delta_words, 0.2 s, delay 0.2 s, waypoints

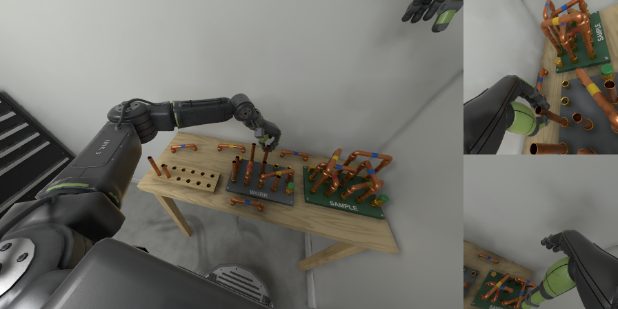R 341 38 361, 0 100 -1, 36 0 93, 96, tips 15 -12 123, 21 106 124, 4 106 125, -13 107 122, -28 104 102. L 143 440 438, 5 100 1, -96 5 -27, 6, tips 15 -35 124, 25 -56 126, 6 -58 125, -10 -43 56, -22 -42 51. Base. Camera 560, 0 74 68, 100 0 0

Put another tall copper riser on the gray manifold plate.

R right 0 tipaway 0 L down 1 open 3t500502500i500498500m500498500r500500500l501502502 B500500500
